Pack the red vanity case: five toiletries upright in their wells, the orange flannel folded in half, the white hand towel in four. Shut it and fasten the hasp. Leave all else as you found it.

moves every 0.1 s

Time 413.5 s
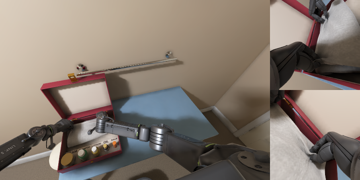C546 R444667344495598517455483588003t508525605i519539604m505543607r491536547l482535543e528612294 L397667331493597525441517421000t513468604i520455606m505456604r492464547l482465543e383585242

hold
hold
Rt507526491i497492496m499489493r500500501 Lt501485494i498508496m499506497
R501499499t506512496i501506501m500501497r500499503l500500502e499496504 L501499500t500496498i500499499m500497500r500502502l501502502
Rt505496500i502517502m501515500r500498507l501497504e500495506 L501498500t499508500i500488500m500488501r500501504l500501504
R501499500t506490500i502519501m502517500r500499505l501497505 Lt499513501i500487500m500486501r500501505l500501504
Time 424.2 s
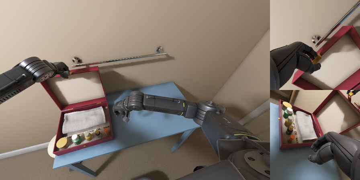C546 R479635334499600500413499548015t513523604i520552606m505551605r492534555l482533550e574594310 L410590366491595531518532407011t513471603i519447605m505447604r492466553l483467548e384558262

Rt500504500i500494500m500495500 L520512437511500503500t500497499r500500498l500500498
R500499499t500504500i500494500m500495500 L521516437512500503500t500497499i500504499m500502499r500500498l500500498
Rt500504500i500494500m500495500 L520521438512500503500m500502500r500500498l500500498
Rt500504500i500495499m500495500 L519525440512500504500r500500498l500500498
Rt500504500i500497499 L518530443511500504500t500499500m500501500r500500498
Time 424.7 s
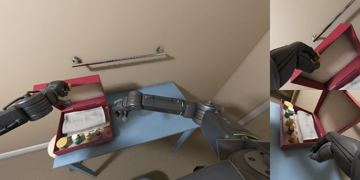C546 R479635334500600500412500548001t513529604i520543606m505543605r492534555l482533550e573594311 L417597341486587547517549414005t513468602i520450604m505449604r492466550l482467545e376564244

Rt500504500 L517534445512501504500t499506502i500497501m500498501r500500502l500500505
Rt500504500 L516538447512501503500e499520470
Rt500505500 L516542449512501503500i500496501l500500504
Rt500502499m500499499l501500500 L515545452512500503500t500502501i500498501r500500502
Rt500506498i499497499m500497498r500500499l501500499 L514548456512500503500i500500501
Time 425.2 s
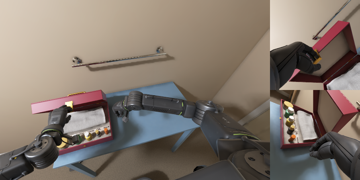C546 R479635335500600500412500548000t513534605i520543605m505542605r492534555l482533550e573594311 L423612320482577561513564424014t512473604i520446605m505448605r492466553l482467550e376574231

Rt500505498r500500497l501500498 L513550461512500504500i500501500r500500502e511535482
Rt500504499m500498499 L512551465511500504500e515539480
Rr500500498l500500498 L510551469511500504500r500500502e518541479
Rr500500498 L509550473510500503500e520540479
Rr500501498l500501499 L508546477509500503500e521537480
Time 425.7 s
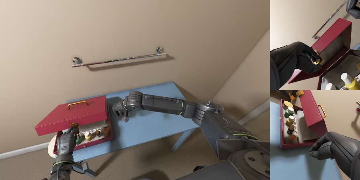C546 R479635335500600500412500548000t513534604i519542605m506541605r492534552l482533547e573594311 L428633306478565573510576436014t512474605i520447605m505448605r492466555l482467550e382589223

Rl500501499 L506541482508500503500e521533481
L505536486507500502500e520528483
L504531489506500502500e519524486
L503526492505500501500e518520488
L502523494504500501500e516517489
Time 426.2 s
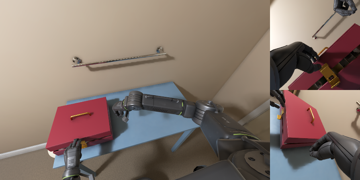C546 R479635335500600500412500548000t513534604i519542605m506541605r492535551l482534546e573594311 L429648300477556579508583444014t512474605i520447605m505448605r492466556l482467550e390601216

L502518495503500501500e514514491
L501515496e511511493
L501512497501500501500e509509494
L501511498e508508495
L501509498501500500500e508507495
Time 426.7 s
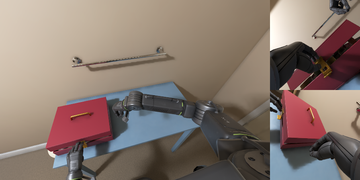C546 R479635335500600500412500548000t513534604i519542605m506541605r492535551l482534546e573594311 L430655299476553581506584447014t512474605i520447605m505448605r492466556l482467550e395606213

L501507498e507506495
L501506498e507505495
L501505499e506505495
L501504499e506504495
L500504499e506504495
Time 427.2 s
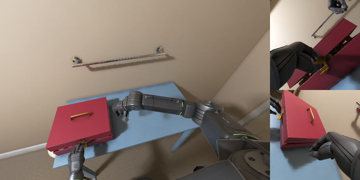C546 R479635335500600500412500548000t513534604i519542605m506541605r492535551l482534546e573594311 L430658299476553582507585447014t512474605i520447605m505448605r492466556l482467550e398608210

L500504499e506504495
R499500498 L500505499e506504495
R489501496 L501505498
R476502492 L501504498
R459503487 L502504494
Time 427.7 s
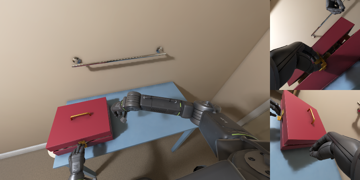C546 R475636334500600500412500548000t513534604i519542605m506541605r492535551l482534546e570595311 L430660299476553581507585447014t512474605i520447605m505448605r492466556l482467550e400610209

R447504483 L503504489499500500500
R442507481 L504504486
R445511482 L504504485499500500500e503500489
R459518486 L504508489498500499500e506502490
R476524491 L503512493496500499500e508504492
